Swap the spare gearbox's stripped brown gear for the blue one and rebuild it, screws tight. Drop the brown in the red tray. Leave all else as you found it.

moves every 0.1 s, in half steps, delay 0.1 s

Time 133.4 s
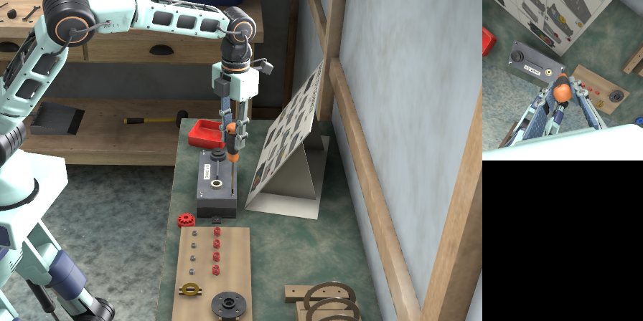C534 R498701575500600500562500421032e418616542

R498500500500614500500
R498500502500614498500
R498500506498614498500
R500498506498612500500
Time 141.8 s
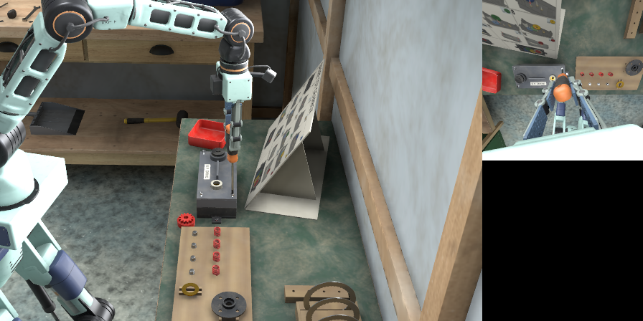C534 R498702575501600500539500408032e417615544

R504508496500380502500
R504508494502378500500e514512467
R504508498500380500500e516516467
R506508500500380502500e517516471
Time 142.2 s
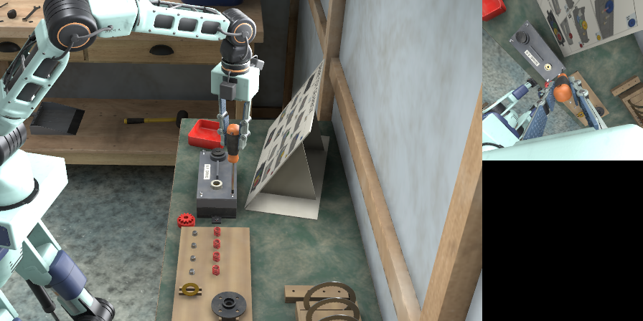C534 R498702574500600500596500472032e419617539

R504508500500378500500e517516473
R504508498502378500500
R504508500502378500500
R502506502500386500500
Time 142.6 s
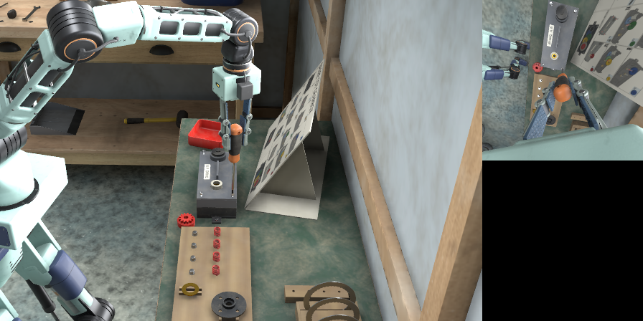C534 R499702574500600500582500558032e422621533

R502498502500428500500
R500492500500480500500
R500490498500542500500
R500494498500590500500
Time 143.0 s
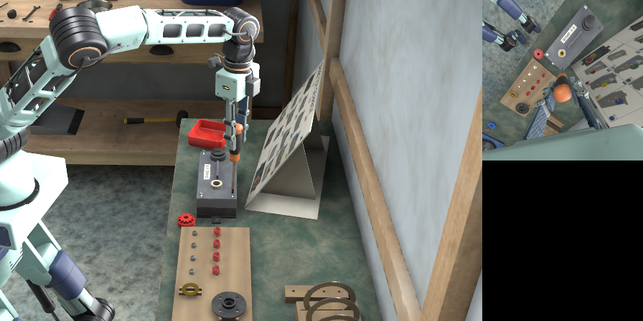C534 R500701575500600500556500583032e424623530

R498498498500610500500
R498500500498612500500
R498498500498614500500
R496500498500614500500
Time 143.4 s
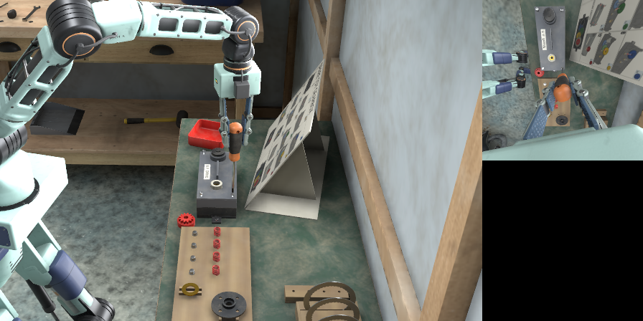C534 R499701575500600500599500517032e421619535

R492500498500614498500e487488517
R496500502498614500500e489490519
R498498504498612500500
R498500502500614500500
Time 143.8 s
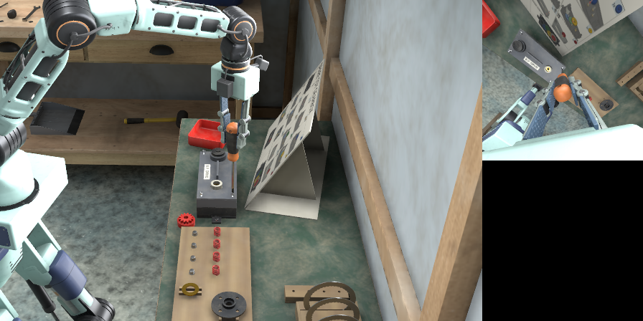C534 R498701575500600500577500437032e419617540

R496500500500614500500
R498498502500614500500
R502500506498612500500
R502500504498614500500
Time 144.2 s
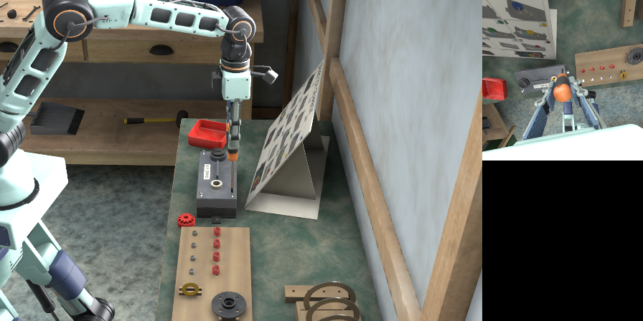C534 R498701575500600500503500400032e417615545

R500498504498614498500
R498498502500614498500
R502500502500614500500
R504500500500612500500e503502514
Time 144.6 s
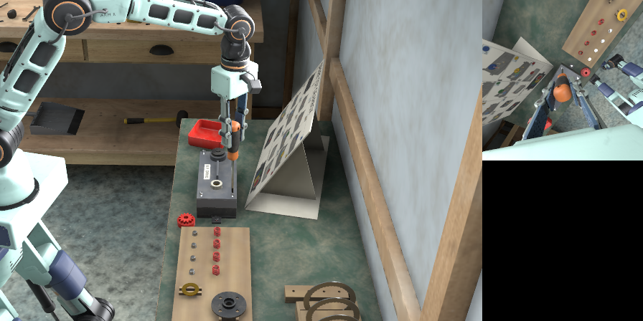C534 R498701576500600500426500432032e415614550

R504502504498614500500
R502502502498612500500
R504500502498612500500
R504500498500608500500
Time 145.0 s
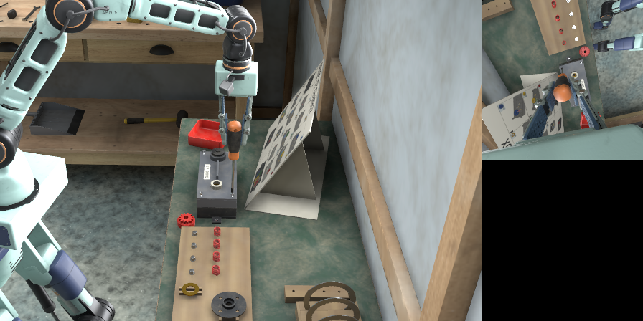C534 R499701576500600500401500511032e415615554

R500500498500568498500
R498500500
hold
R502500500500500502500
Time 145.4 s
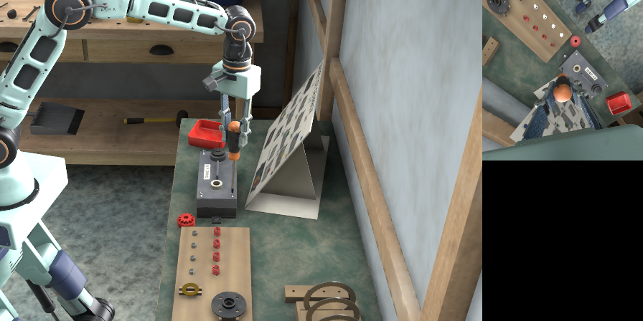C534 R499701576501600500413500549032e415614556

hold
hold
R500506500
R498510500500496498500
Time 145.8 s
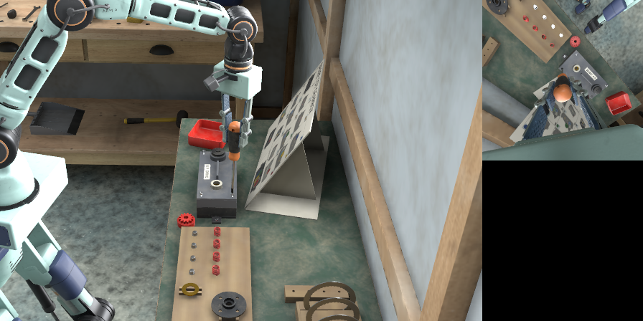C534 R499701576500600500413500549032e415615556

R500510500500476500500
R498508500500450500500
R498508502500418502500
R494508500500394500500
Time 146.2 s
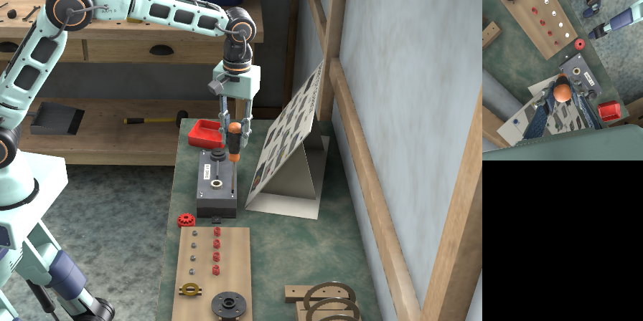C534 R499702576500600500403500525032e415615555

R498508500500382502500
R498508496502380502500e509504472
R498508494502378502500e506504470
R498508494502378502500e505502474
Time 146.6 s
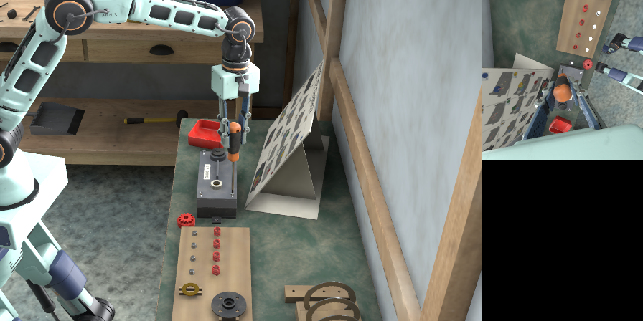C534 R498702576500600500419500442032e416615551

R498508496500380500500e507504478
R498508496500380500500
R498508496500378500500
R502508496500378502500
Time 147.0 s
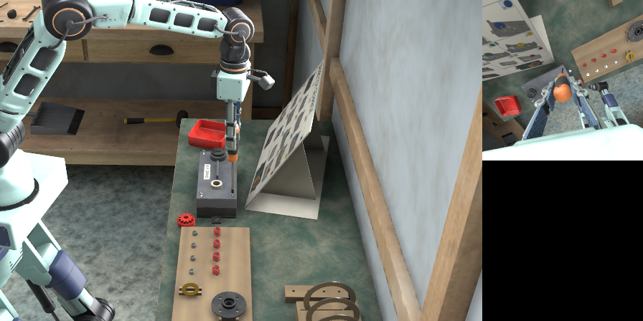C534 R498702575501600500495501400032e416615546

R504508496500380502500
R504508496500380502500
R502508498500378500500
R502508498500378500500
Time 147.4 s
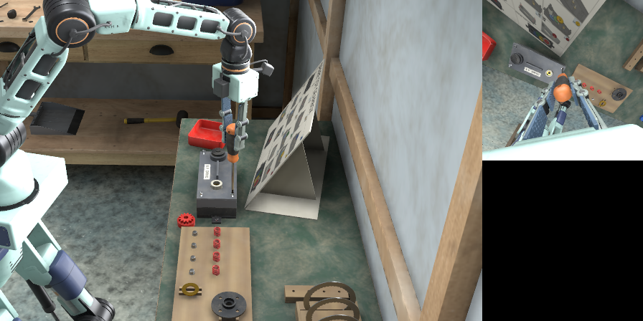C534 R498702575500600500575500434032e418616541

R506508500500380502500e514516467
R506508500500378502500
R506508498502380502500
R502508500502378500500
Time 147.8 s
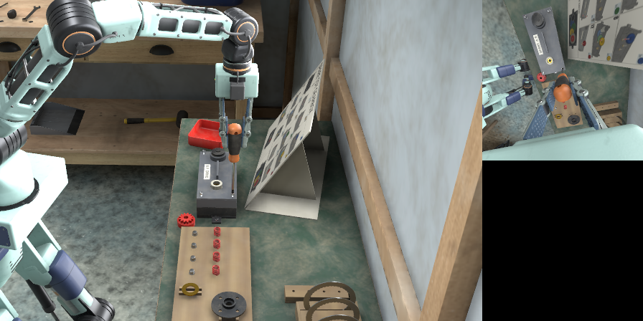C534 R499702575500600499598500518032e421619536

R502508502502380500500
R502508502502378500500
R504508502502380502500
R504508502502388502500
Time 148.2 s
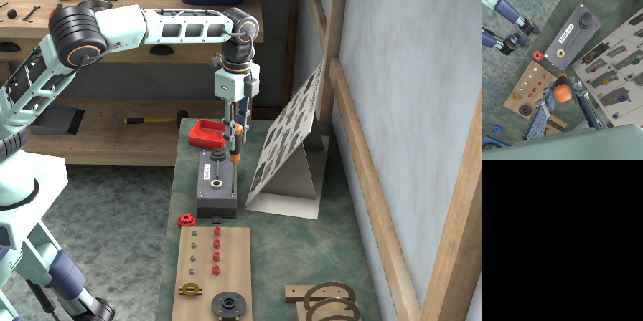C534 R499702575500600500548500588032e424622531

R500508504500430500500e513518479
R500508502500474500500e505510488
hold
hold
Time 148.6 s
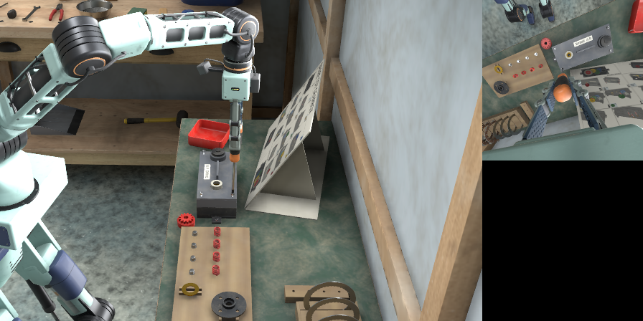C534 R500702575500600499508501600032e426626527

R500500500
R500490502500506500500
R500482500500544500500
R500478496500586500500
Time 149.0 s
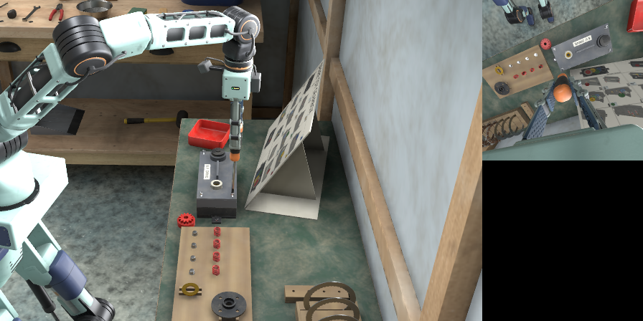C534 R500701575500600500513500599032e426625527

R500476498500606500500
R500472500500608500500
R494470508498606498500
R497472510498606500500
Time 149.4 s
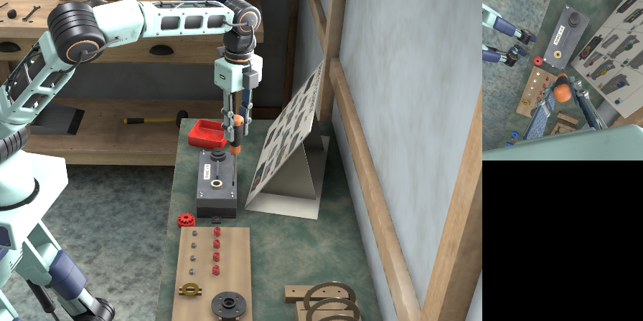C534 R500695575500600500579500561032e423621533

R497480518498606500500
R499488528498610500500
R496494538498608500500e497494530
R494496542500606498500e499496530
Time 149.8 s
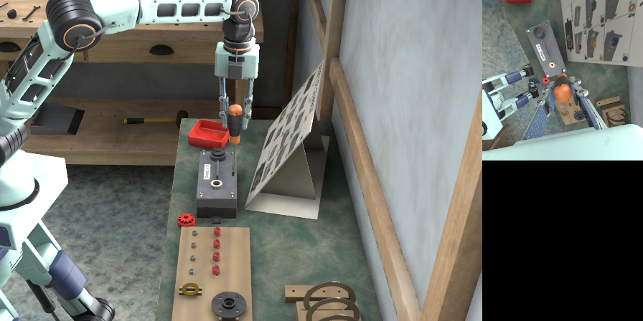C534 R499691580500600500599500484032e420618540

R496498544500606498500
R498498548500606500500
R499498552500608500500
R501500552500608500500
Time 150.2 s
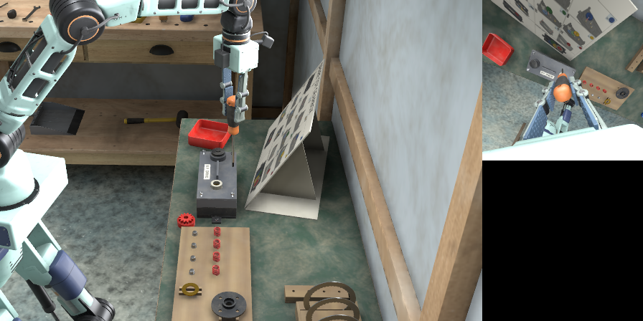C534 R498691591500600500557500418032e420618548

R497500552500608498500
R499500554500608498500
R501500552500606498500
R503500552500608500500
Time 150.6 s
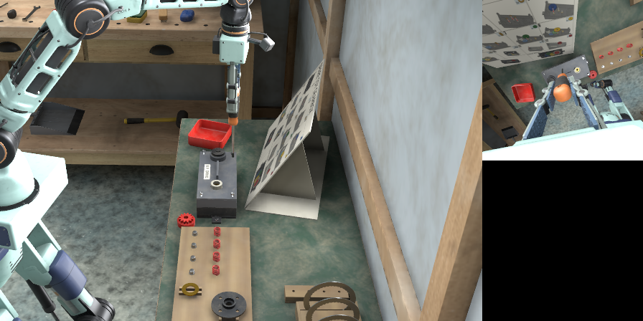C534 R497691602500600500479500402032e421619557

R503500552500608500500
R502500550500610500500
R500500548500606498500
R502500544500608498500e512516535
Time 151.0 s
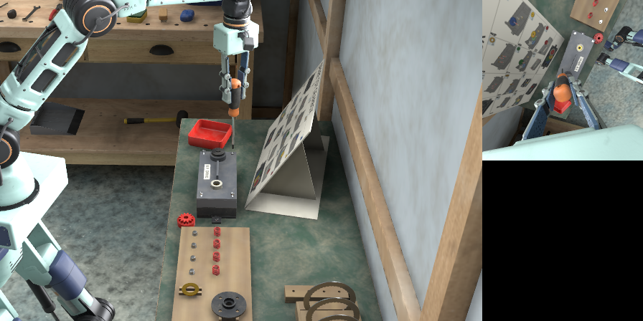C534 R497691613500600500415500448032e422622567

R506500540500608500500
R506500538500610500500
R501500528500606498500
R499500520498600498500
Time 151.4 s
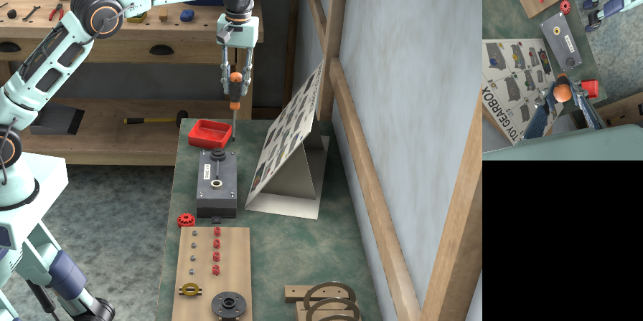C534 R498691622500600500404500527032e424626575

R503498512500562500500
R503498512
R500500506500504500500
hold
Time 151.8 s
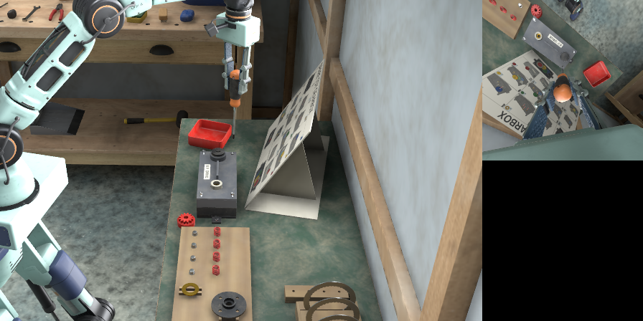C534 R498691625500600500420500560032e423628578

R500500500
hold
R500500500
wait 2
R498514500
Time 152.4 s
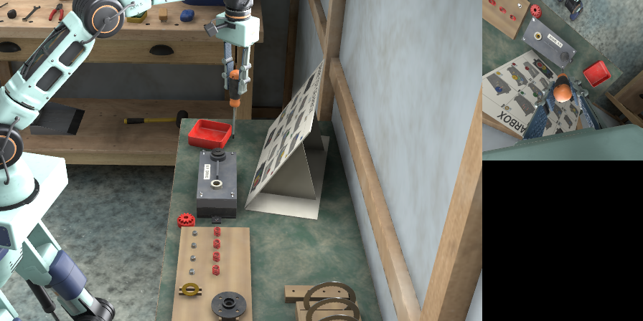C534 R498691625500600500420500561032e423628579

R498528502
R498536502
R500538500
R500532500
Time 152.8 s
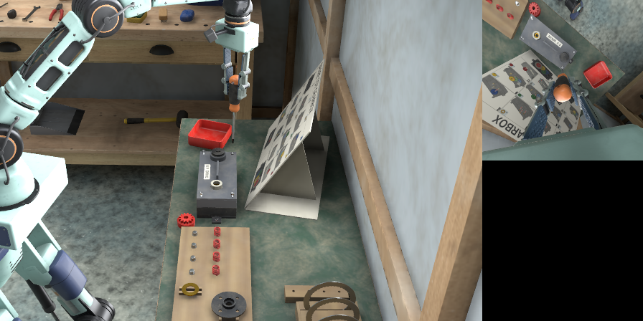C534 R498696625500600500420500561032e423628579

R500522500
R500516500
R500510500
R500510500
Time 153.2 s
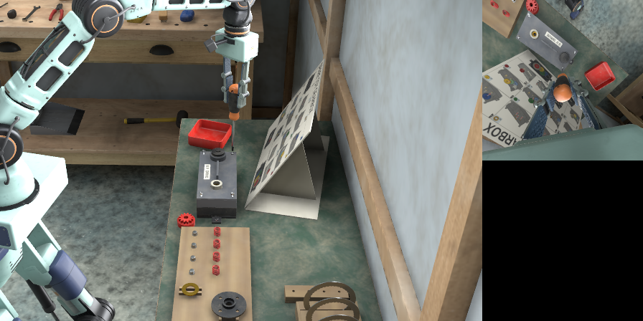C534 R498702625500600500420500561032e423628579

R500508500
R500508500
R500508500500496500500
R498510500500476500500
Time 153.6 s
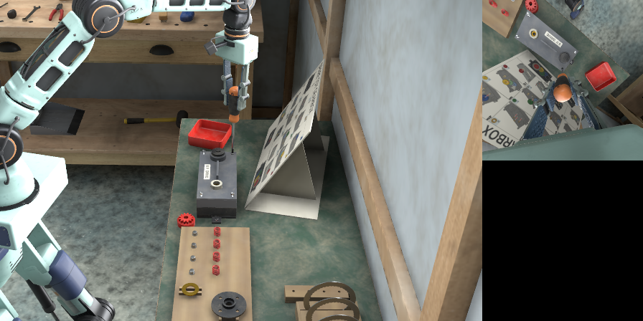C534 R498703625500600500420500561032e423628579

R500510502500448502500
R498510502500416502500
R498510502500392502500
R498510498502382502500
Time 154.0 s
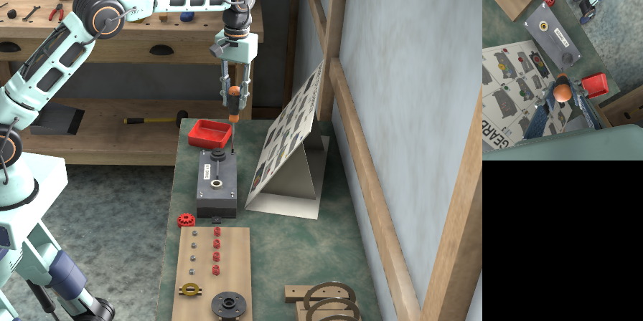C534 R498703626500600500404500528032e424628578

R498508496502382502500e513498473
R498508496502380502500e511498473
R494508498500378500500e511500477
R496508498500380500500
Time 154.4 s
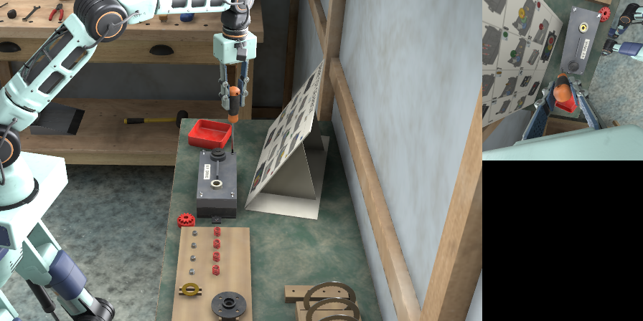C534 R497703625500600500418500443032e426628573

R500508496500380502500
R502506496500380504500
R500506496500380502500
R498506496500380500500
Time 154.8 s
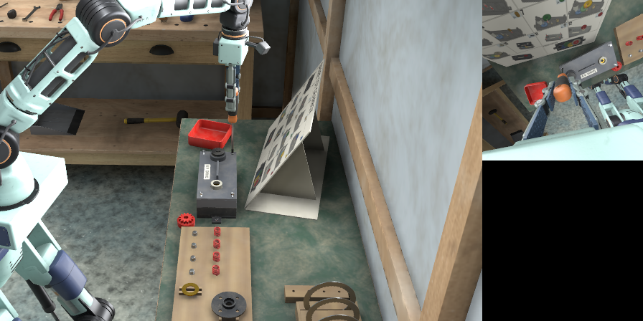C534 R496703625500600500493500400032e428628569

R502506498500378502500
R504506496500378502500
R504506498500380502500
R504506496502380502500e521516477
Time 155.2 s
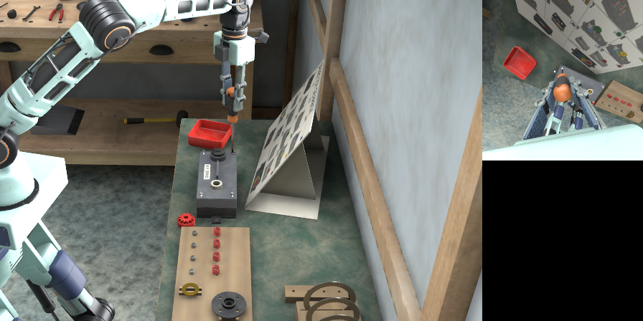C534 R497703624500600500574500433032e431630566

R504506500500380502500
R504506502500378502500
R506506500502378502500
R504506500502380502500
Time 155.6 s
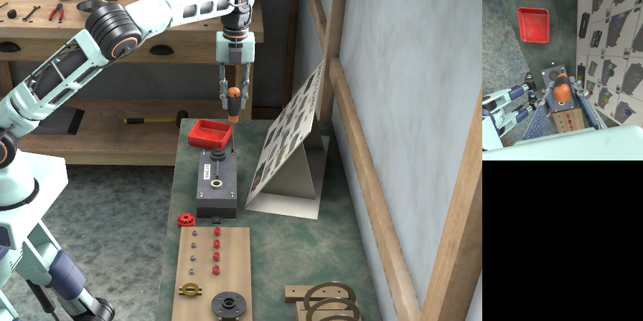C534 R497703624500600499599500515032e434633563

R504506502502378502500
R500506504500380500500e517520485
R500506504500386500500
R502506500502428502500
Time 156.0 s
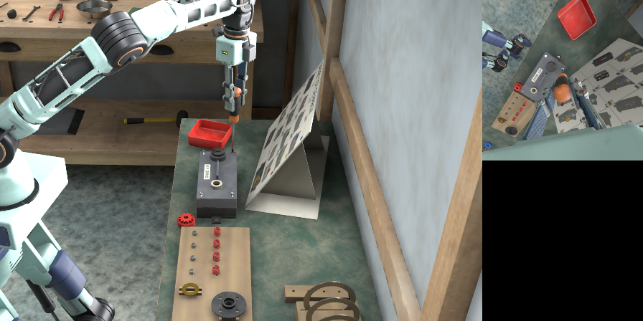C534 R498703624500600499550500587032e438637560

R502506500502474502500
hold
hold
R500498500
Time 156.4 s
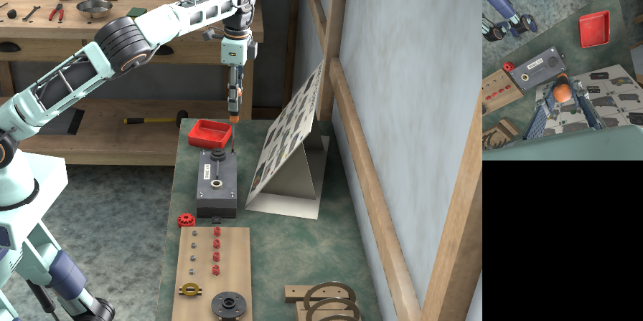C534 R498703624500600500520500598032e439638559

R500492500500508500500
R500490500500548500500
R500494498500590500500
R498498498500610500500
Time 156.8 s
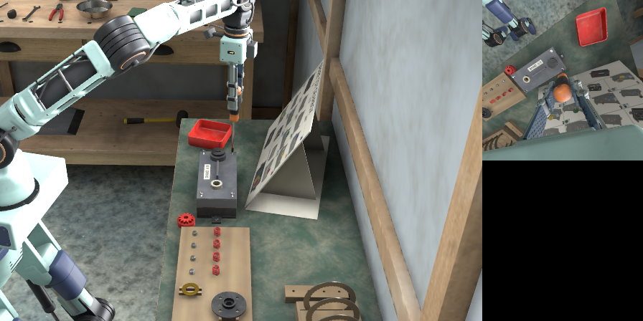C534 R498702624500600500535500594032e438637560

R498500496500614500500
R496500496500612500500
R496498498500612500500e488486507
R496500500498612500500
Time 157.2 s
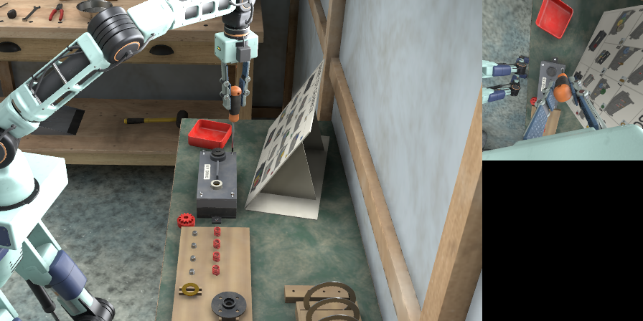C534 R498702624500600500593500537032e435633562

R498500502498614500500
R496500504498616498500
R494498500500614498500
R498498500500612500500
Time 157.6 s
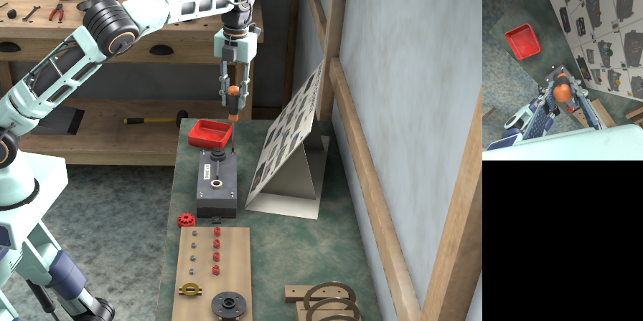C534 R497702624500600500589500454032e432631565

R500500502500612500500e493496512
R500502506498614500500
R498498506498614498500
R498498504500612498500
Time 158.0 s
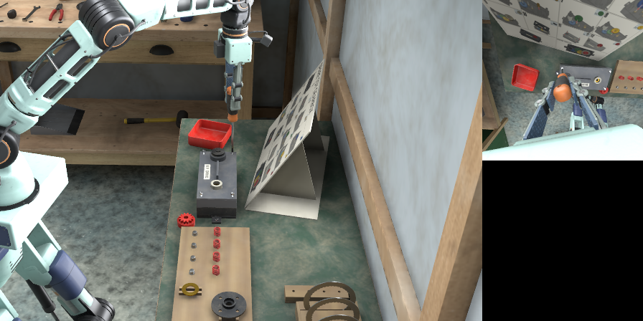C534 R497702624500600500524500403032e429629568

R500500502500612498500
R504500502500616500500
R504498502500614500500
R504500500500614500500
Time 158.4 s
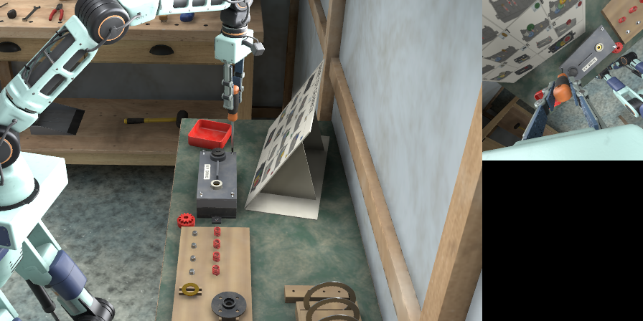C534 R497702625500600500442500418032e427628572

R502500500500614498500e495498510
R502502504498612498500
R502502502498608498500
R504500500500568500500
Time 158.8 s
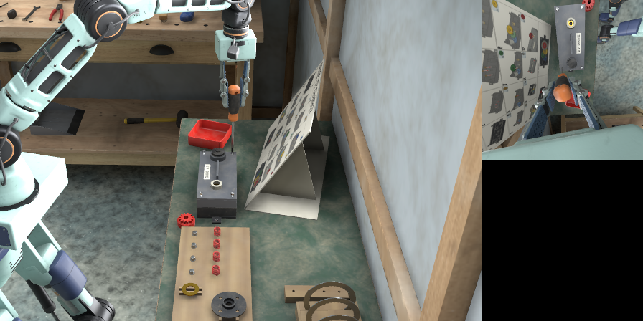C534 R497702626500600500401500490032e425628575

R502498498500522500500
hold
R498500500500500500500
hold
